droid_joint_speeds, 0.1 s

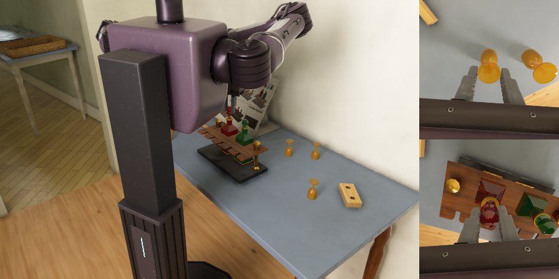R joints 103 4 -112 92 -69 12 -3, 436 34 221, 0 0 -100, 1 -100 0, 25. L joints 87 56 -121 79 -56 5 -127, 483 398 79, 0 0 -100, -88 -47 1, 33. Torso joints 818. Base. Camera -663 -571 780, 73 47 -49, 53 -85 -3

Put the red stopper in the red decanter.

[0.00, 0.02, 0.00, 0.03, 0.00, -0.01, 0.01, 1.00, 0.00, 0.00, 0.00, 0.00, 0.00, 0.00, 0.00, 1.00, 0.000, 0.000, 0.000, 0.00]
